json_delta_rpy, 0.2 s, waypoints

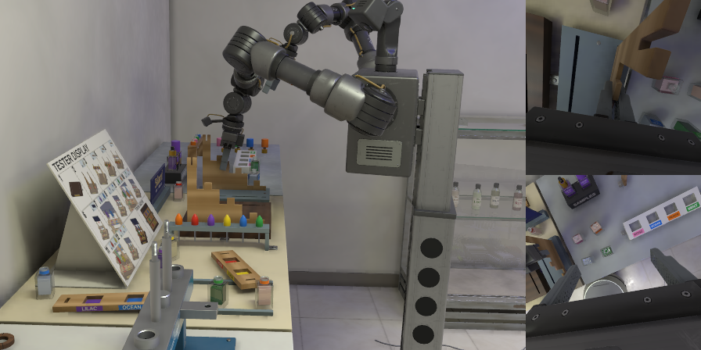R 458 -290 332, 42 0 -91, 0 -100 0, 110. L 539 -4 105, 20 4 -98, 22 -98 0, 6. Base. Camera -14 1766 529, 23 -95 -24, -97 -24 2

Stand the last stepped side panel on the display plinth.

{"right": {"position": {"x": -0.3, "y": 0.1, "z": 0.2}}, "left": {"position": {"x": -0.2, "y": 1.2, "z": 25.8}, "rotation": {"roll": 0.0, "pitch": -0.1, "yaw": 0.0}, "grip": 0.00}}
